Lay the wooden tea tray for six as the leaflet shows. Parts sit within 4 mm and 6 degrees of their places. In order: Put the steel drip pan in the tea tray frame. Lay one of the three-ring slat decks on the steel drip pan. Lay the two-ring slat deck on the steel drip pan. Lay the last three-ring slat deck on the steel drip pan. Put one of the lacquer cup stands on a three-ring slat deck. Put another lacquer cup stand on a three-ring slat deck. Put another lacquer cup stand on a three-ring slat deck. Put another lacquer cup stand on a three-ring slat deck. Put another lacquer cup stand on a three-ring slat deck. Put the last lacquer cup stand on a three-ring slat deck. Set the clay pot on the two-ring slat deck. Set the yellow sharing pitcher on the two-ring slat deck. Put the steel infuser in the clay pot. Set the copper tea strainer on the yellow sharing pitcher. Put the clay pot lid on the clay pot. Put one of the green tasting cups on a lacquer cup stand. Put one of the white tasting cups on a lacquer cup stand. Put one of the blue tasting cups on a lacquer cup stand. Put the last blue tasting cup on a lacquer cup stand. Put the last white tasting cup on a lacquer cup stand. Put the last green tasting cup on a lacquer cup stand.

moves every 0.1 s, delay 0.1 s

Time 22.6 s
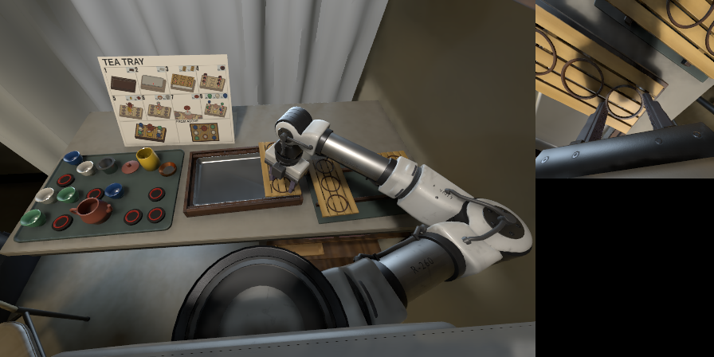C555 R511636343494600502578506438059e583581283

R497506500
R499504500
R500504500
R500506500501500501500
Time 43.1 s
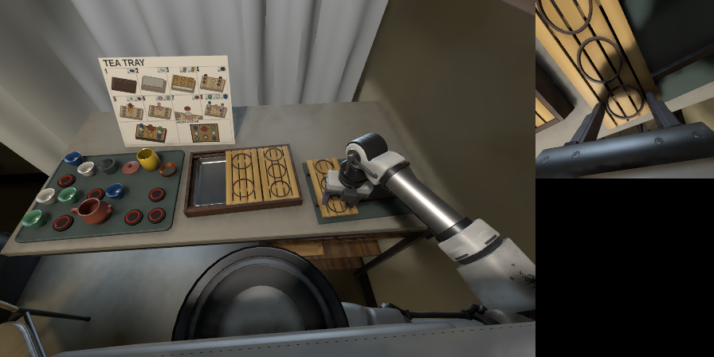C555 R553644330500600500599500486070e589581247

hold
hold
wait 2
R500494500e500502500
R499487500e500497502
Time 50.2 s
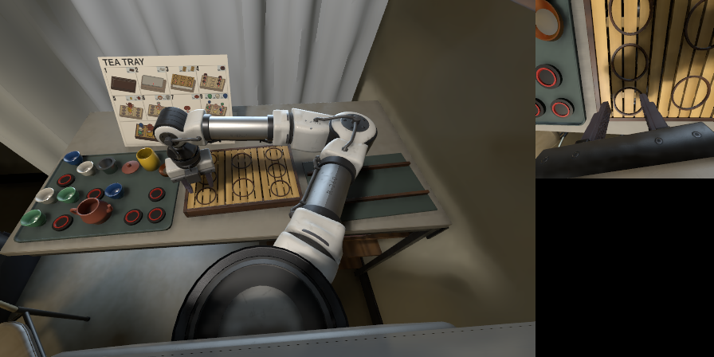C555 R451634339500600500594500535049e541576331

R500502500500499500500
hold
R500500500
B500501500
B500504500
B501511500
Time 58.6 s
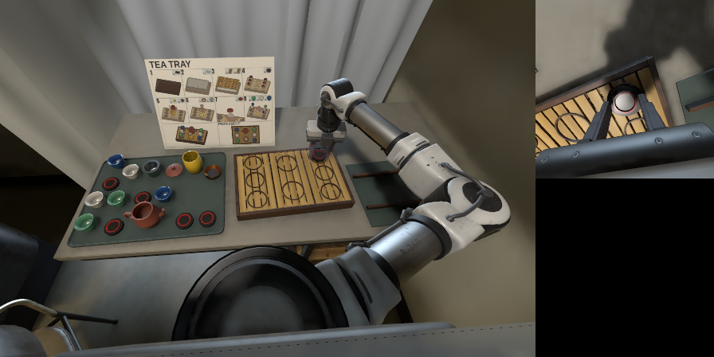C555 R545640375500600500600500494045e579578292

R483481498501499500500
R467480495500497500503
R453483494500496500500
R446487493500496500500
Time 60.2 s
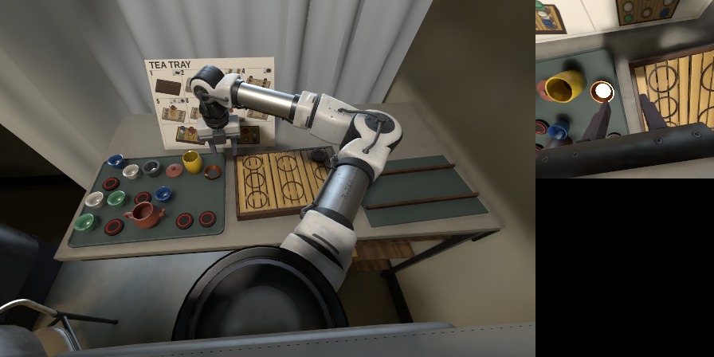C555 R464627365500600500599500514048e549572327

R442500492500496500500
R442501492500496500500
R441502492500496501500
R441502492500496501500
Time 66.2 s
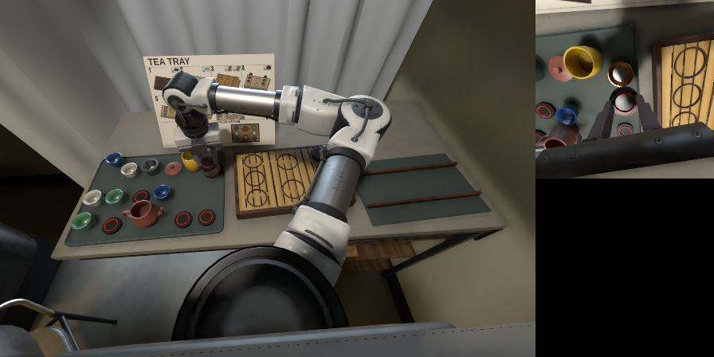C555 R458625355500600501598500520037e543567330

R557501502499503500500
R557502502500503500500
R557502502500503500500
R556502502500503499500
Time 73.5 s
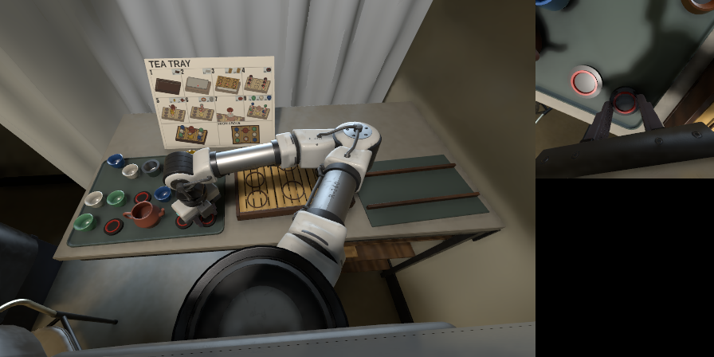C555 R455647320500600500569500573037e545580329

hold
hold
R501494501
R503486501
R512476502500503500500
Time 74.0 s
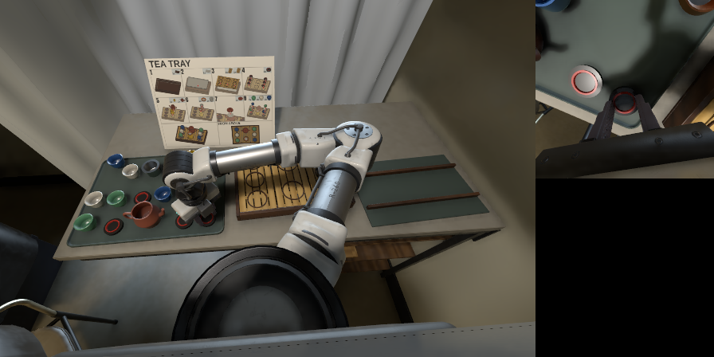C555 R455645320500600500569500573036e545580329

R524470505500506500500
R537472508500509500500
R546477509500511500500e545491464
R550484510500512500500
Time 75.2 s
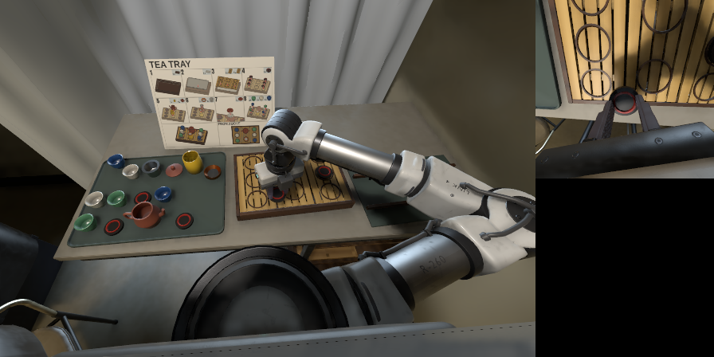C555 R512629332499600500594501533036e585572278

R553503512500513499500
R553504512500513499500
R552506511500513500500
R550508510500512500500
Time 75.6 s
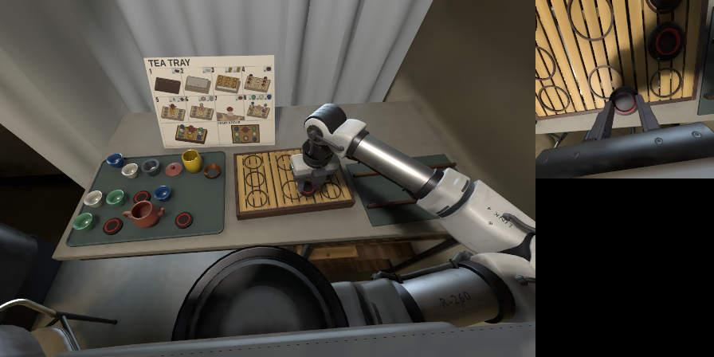C555 R531630336500600500599500517036e588572267

R545509510500510500500
R532509507500507499500
R519508505500505499500
R508505502
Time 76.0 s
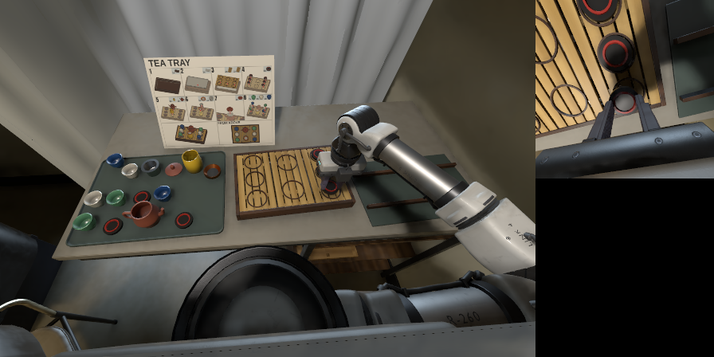C555 R548634339500600500600500504036e589573259

hold
hold
hold
R500503500
R500507500
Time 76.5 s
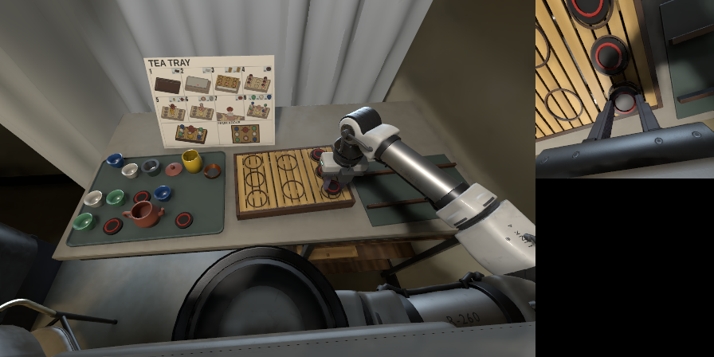C555 R549635339500600500600500503036e589574259

R500510500
R500508500
R500505500
R500502500501500500510
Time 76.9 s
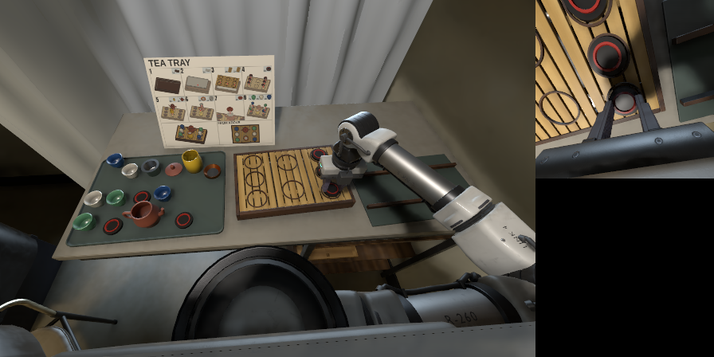C555 R549638339500600500600500503036e589576258

R500501500501500500509
R500501500500500500500
hold
hold
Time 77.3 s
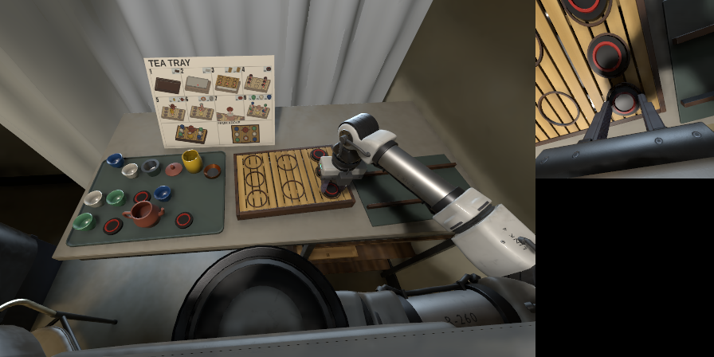C555 R549638339500600500600500503045e589576258

hold
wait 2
R498494500
R493488499
R479483496500498500500
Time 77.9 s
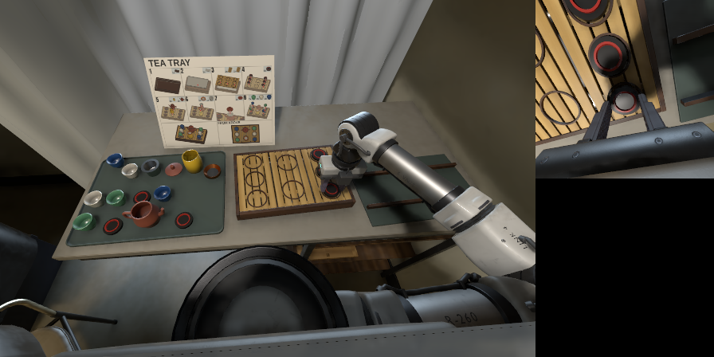C555 R548637339500600500600500503045e589575258

R464482493500496500503e499495513
R453484491500494500500
R448488490500494500500
R446493490500494500500
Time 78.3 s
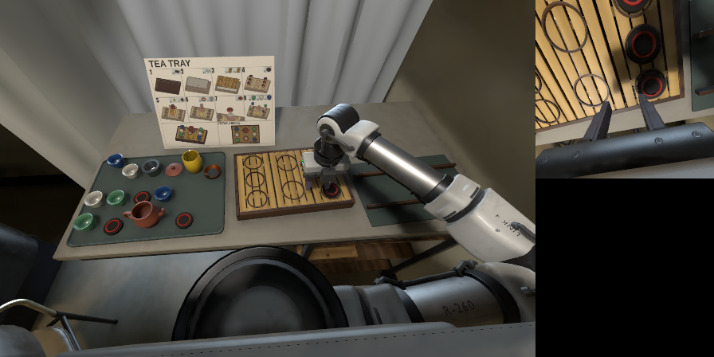C555 R530630336500600500599500510045e588572266

R445495490500494500500
R445496489500493501500
R445497489499493501500
R445499490499494501500e481501548
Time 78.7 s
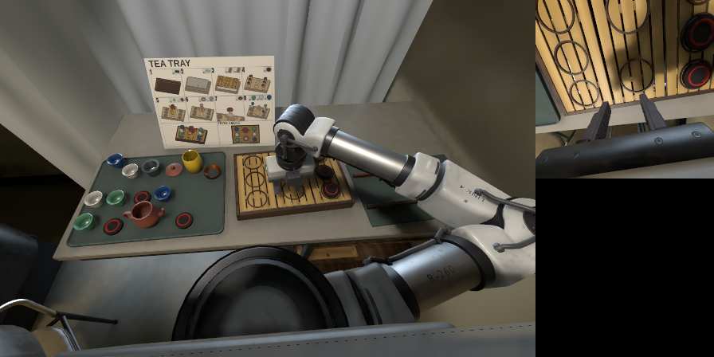C555 R508628332500600500598500519048e583570282

R445501490500494500500e478502550
R445502489500494500500
R446502489500494500500
R445503490500494501500
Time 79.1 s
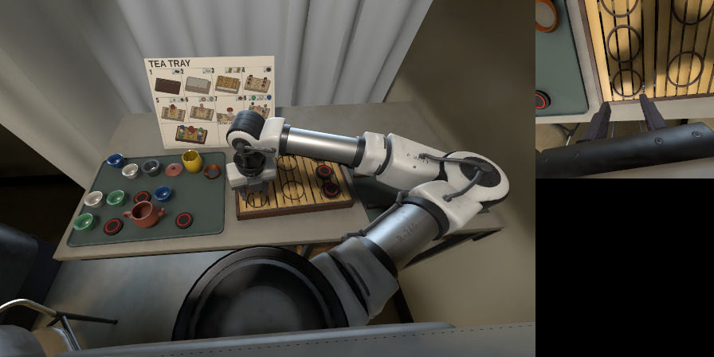C555 R485628328501600500596499527048e572570304

R445504490500494501500
R445505490500493501500
R446506490500493501500e450505542
R446509490500494501500e446508539
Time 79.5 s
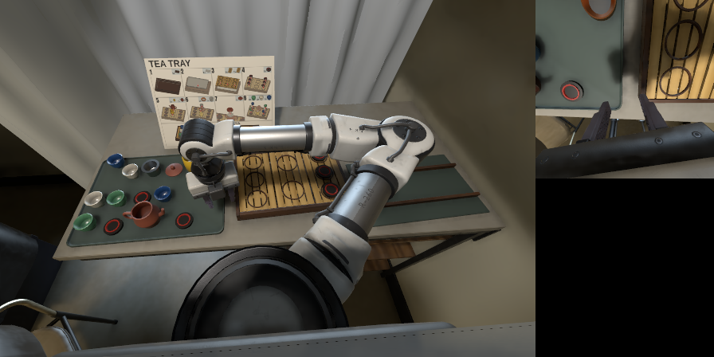C555 R463630324500600500593500536048e553570324

R447511490500494500500e444509535
R450514491500494500500
R456519491500495501500
R470517495500497501500
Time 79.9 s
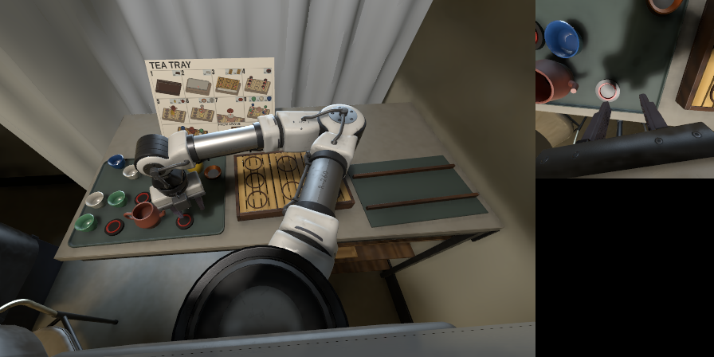C555 R444636320501600500590499543048e536574334

R485515497
R495508499
R499503500
hold
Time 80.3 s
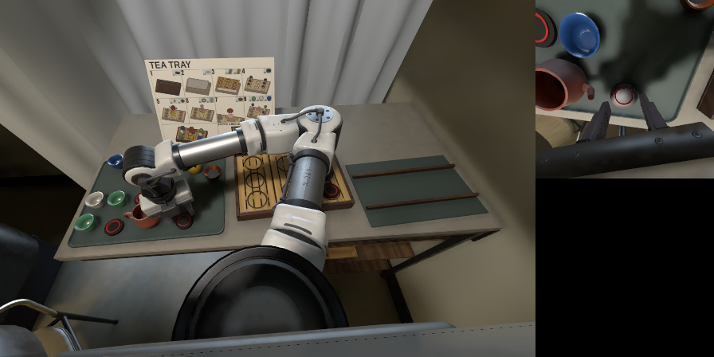C555 R438641319500600500589500545048e526577337

hold
R500507499
R499514499
R499516499
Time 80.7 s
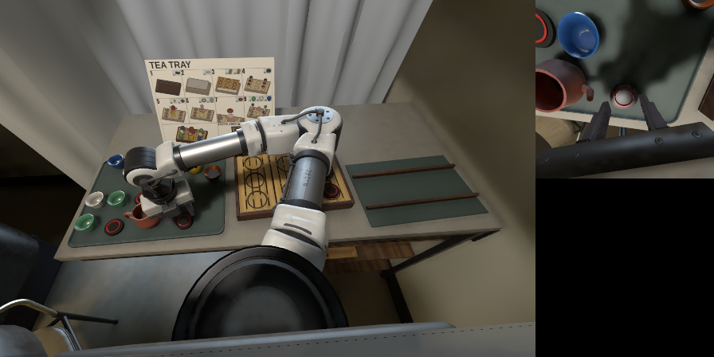C555 R438643319500600500589500545048e527577337

R500513500
R501508500
R500503500
hold
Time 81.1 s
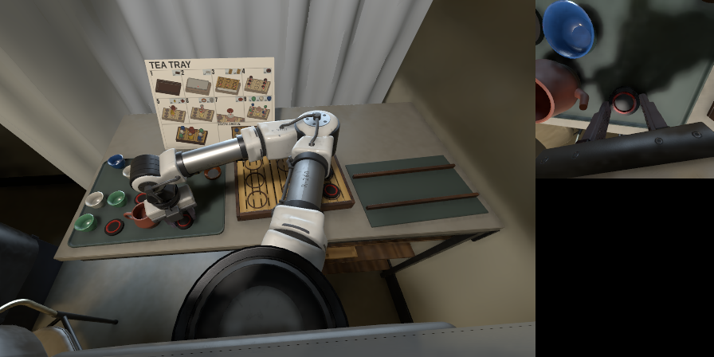C555 R438648319500600500589500545048e526580337

R500500500500500500483
R500500500
hold
hold
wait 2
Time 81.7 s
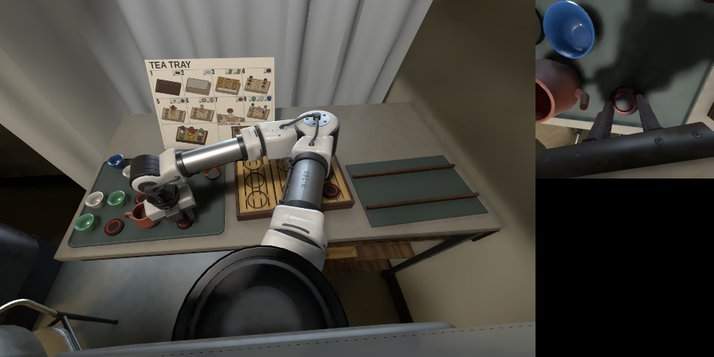C555 R438648318500600500589500545037e526580337

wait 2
R502493502
R505486505
R515481516
R526479526500501500500
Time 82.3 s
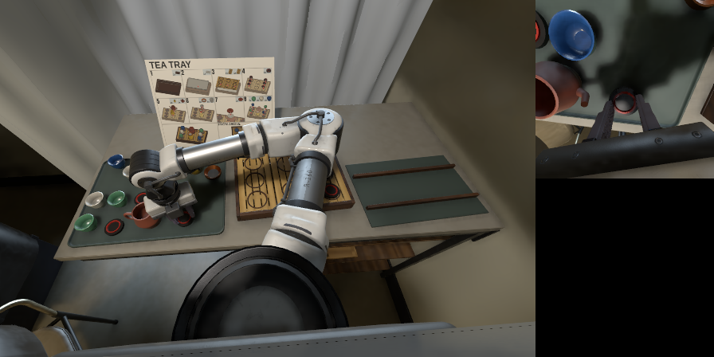C555 R441643321500600500589500545037e530577336

R535480535500502500500e541490484
R538483538500502500500e540493481
R539487539500502500500
R539489540500502499500
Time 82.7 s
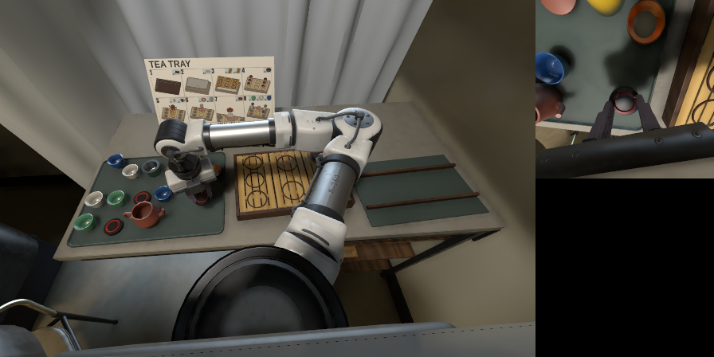C555 R456636336499600500591501542037e546573328

R540492540500502499500
R540493541500502500500
R540495541501502500500
R540497541501502500500
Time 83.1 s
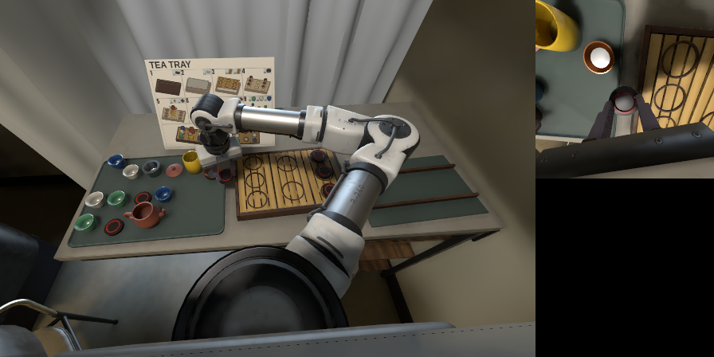C555 R472633353500600500592501540037e557571321

R538500539501502499500
R535503536500502500500
R525507526500502500500
R515508515
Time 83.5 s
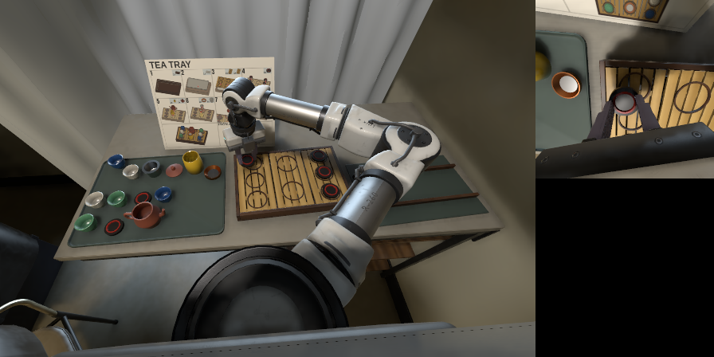C555 R486634367499600499593501537037e561572316

R506506506
hold
hold
R499500500
hold
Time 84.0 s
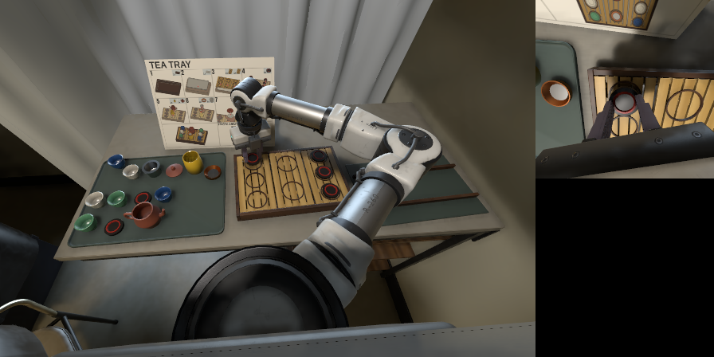C555 R488636369500600500593500537037e562572316

R500504500
R501509499
R501511499e501508500
R500509500e499508500
R500505500
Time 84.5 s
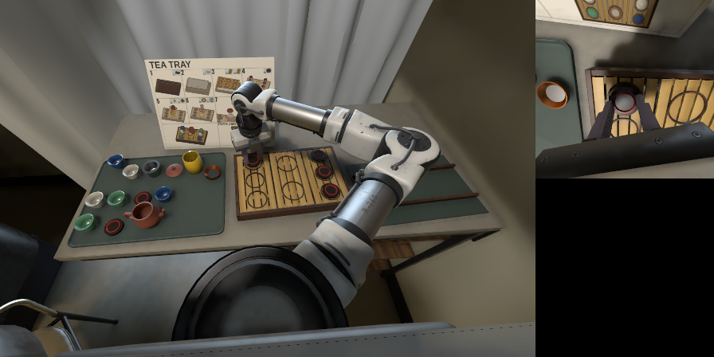C555 R488638368500600500593500537037e562573316

R500501500500500500510
R500500500500500500509
hold
hold
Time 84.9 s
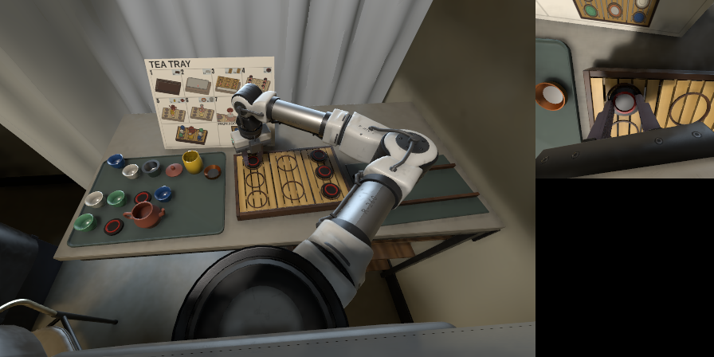C555 R488639369500600500593500537037e562575316

hold
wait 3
R500495500
R498489499
R488484495500497500500
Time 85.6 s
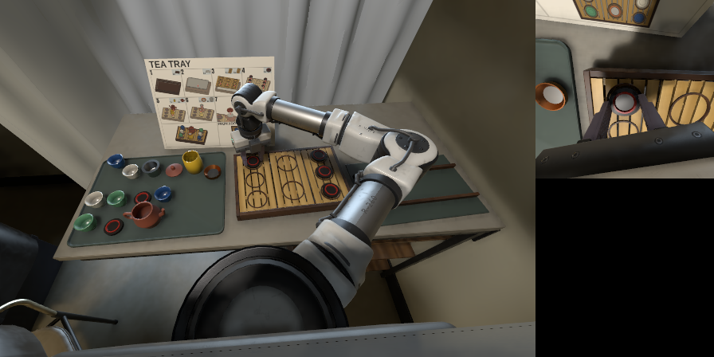C555 R488638369500600500593500537046e562573316

R476484491500494500503
R463484487500491500500
R454486484500490500500
R449488482500489500500
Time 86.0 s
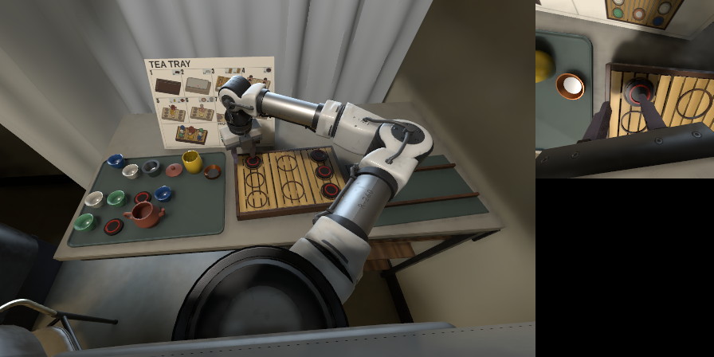C555 R477631365500600500589500545049e555570322

R448490482500488500500
R448491482500488500500
R448493481500488500500
R448495481500488500500e460502520
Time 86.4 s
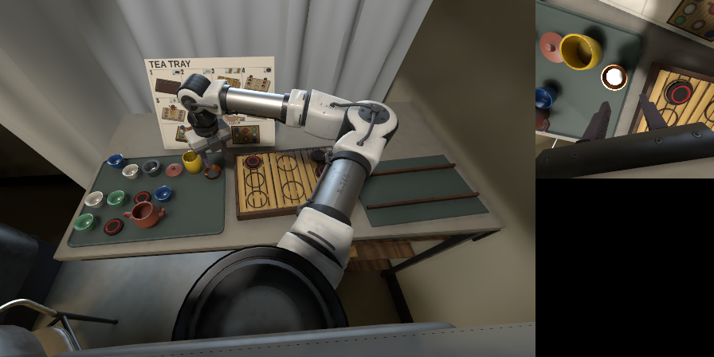C555 R458628358500600500582500558049e544568329

R448497482500488500500e458501518
R448499482500488500500e456500516
R448500482500488500500e454500514
R448502482500488501500
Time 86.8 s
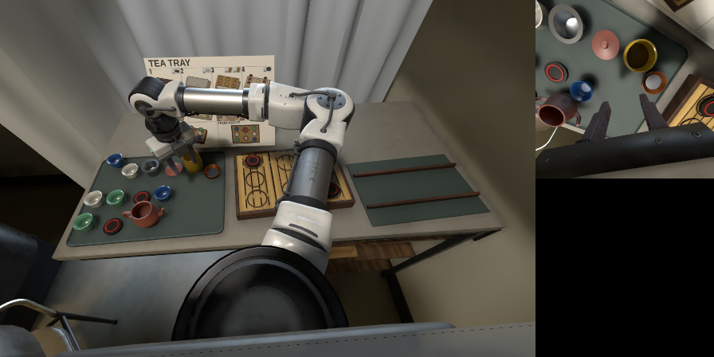C555 R437625351501600500570500571049e526567337

R448505482500488501500
R449510482500488500500
R451515482500489500500
R458523485500491501500
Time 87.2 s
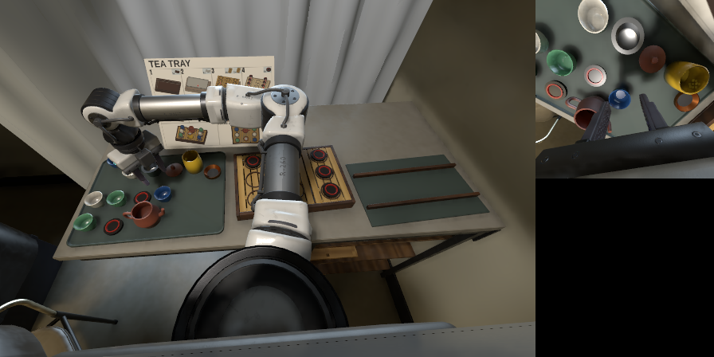C555 R413629343501600500555500583049e500569342

R466528488500492501500
R480526493
R491519497500498500500
R498510500
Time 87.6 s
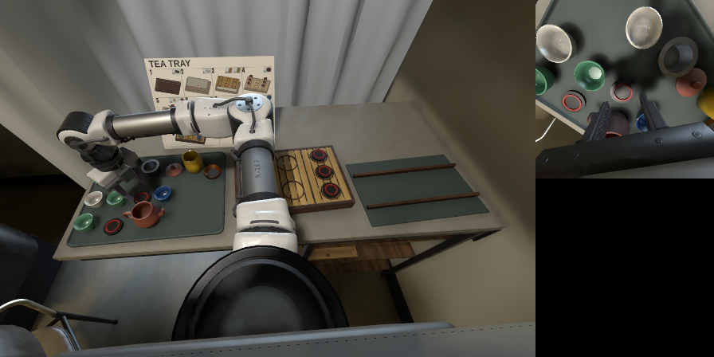C555 R401638338500600500548500588049e491573341

hold
hold
hold
R501503500
R501507500
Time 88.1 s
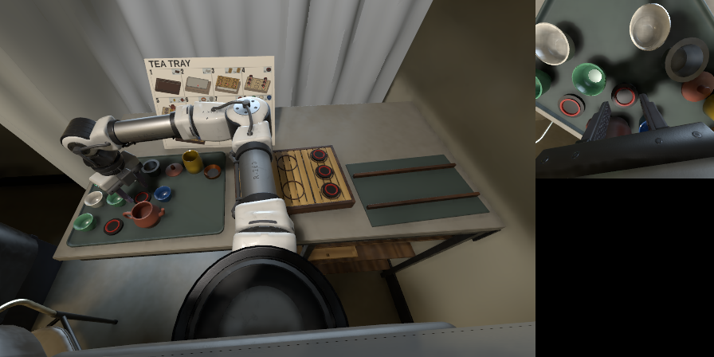C555 R401641338500600500547500588049e491575341

R501512499
R500514499
R500513499
R500509500
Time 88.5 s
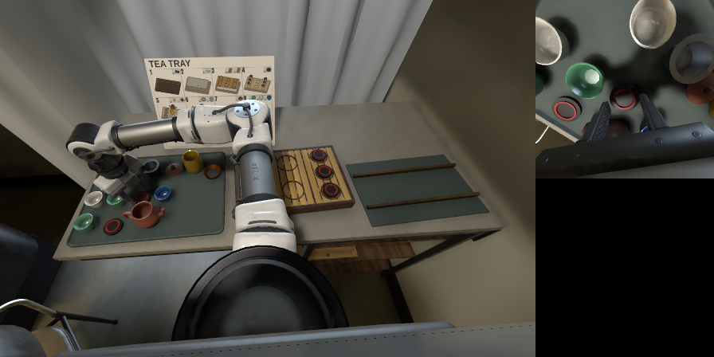C555 R401646338500600500547500588049e491577341

R500505500
hold
hold
R500500500500500500483
hold
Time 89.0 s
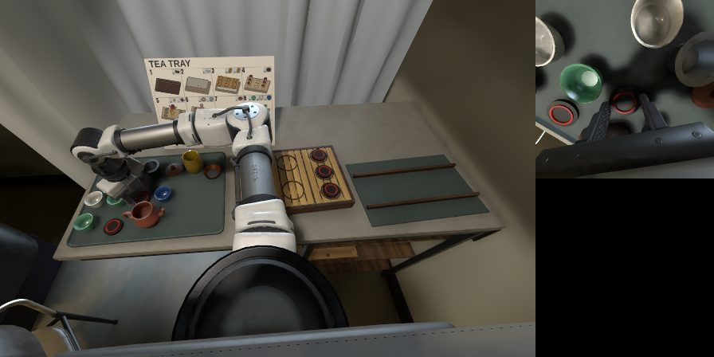C555 R401647338500600500547500588049e491578341

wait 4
R500500500500500500494
hold
hold
R500494500
R501486500
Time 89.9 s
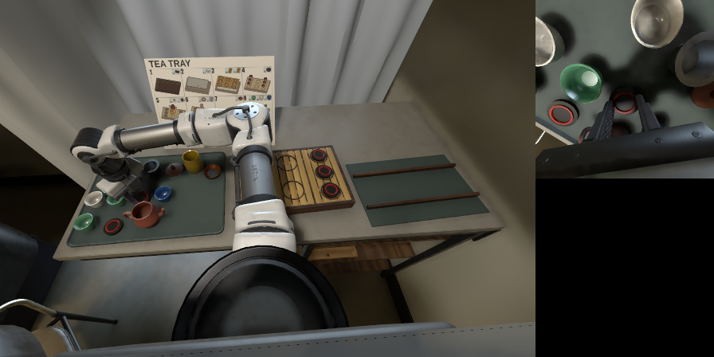C555 R401647338500600500547500588037e491578341

R503477502
R508472504500502500500
R521474510500505500500
R535479516500508500500e536494501
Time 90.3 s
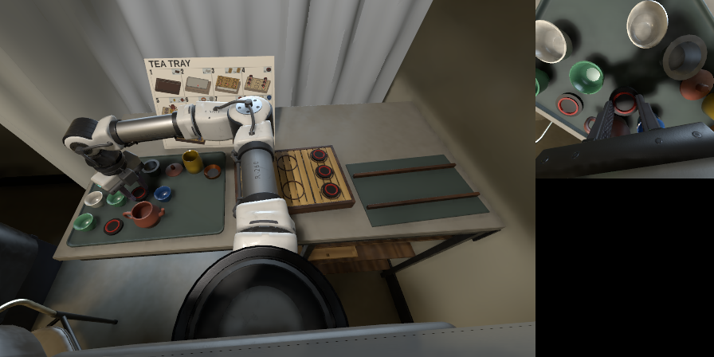C555 R403638339500600500549500587037e495572342

R545485519500511500500e545496499
R550491517500512500500
R553495514500512500500
R553495511500512500500
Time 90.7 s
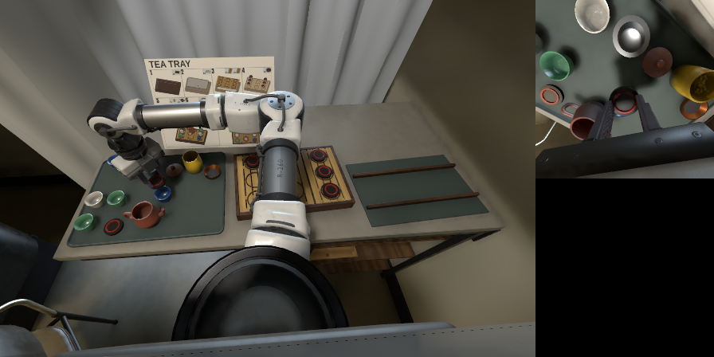C555 R419633345500600500560500580037e510571341

R554498507499512499500
R554499505499512499500
R555500504500512499500
R555501502500512499500
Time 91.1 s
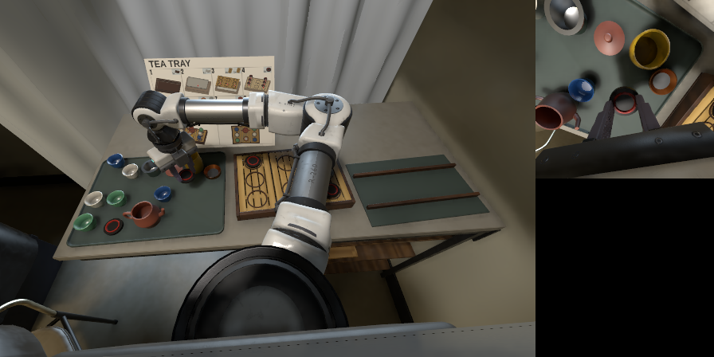C555 R441631349500600500573500568036e531570336

R554502501500512500500
R554503501500512500500
R554504501500512499500
R554504502499511499500e541504467
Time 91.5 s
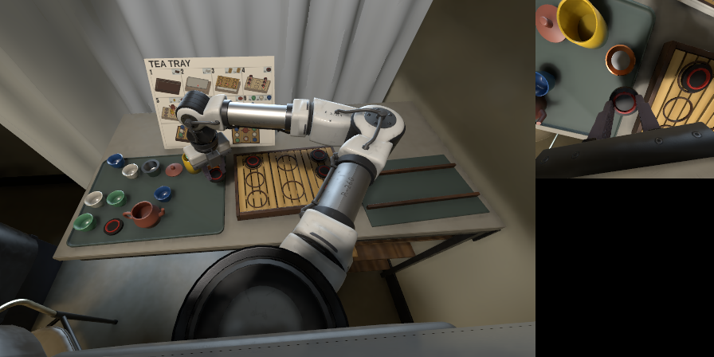C555 R464632349499600500584500555036e551569325

R551505503500511500500
R546506504500510500500
R534506503500508499500
R521505502500505499500
